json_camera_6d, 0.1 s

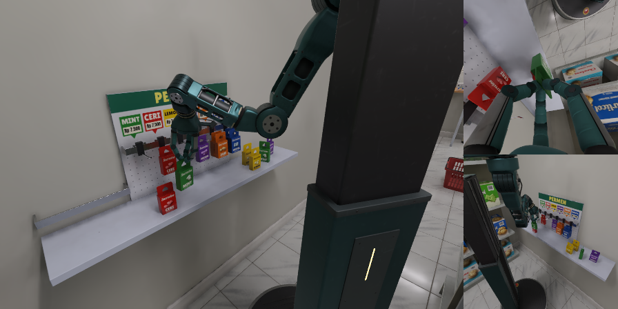R -163 9 765, -14 92 35, -13 34 -93, 1, tips 0 -8 153, 10 6 153, -6 4 153. Base. Camera 508, -3 -92 -38
{"arm": {"position": [-0.163, 0.009, 0.765], "rotation": [0.981, 0.179, -0.069, -0.127, 0.335, -0.934], "gripper": 0.001, "thumb": [0.000, -0.008, 0.153], "index": [0.010, 0.006, 0.153], "middle": [-0.006, 0.004, 0.153]}, "base": [0.000, 0.000, 0.000]}

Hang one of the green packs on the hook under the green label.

{"arm": {"position": [-0.204, -0.006, 0.747], "rotation": [0.979, 0.156, -0.131, -0.174, 0.305, -0.936], "gripper": 0.000, "thumb": [0.000, -0.004, 0.150], "index": [0.002, 0.002, 0.149], "middle": [0.000, 0.000, 0.149]}, "base": [0.000, 0.000, 0.000]}
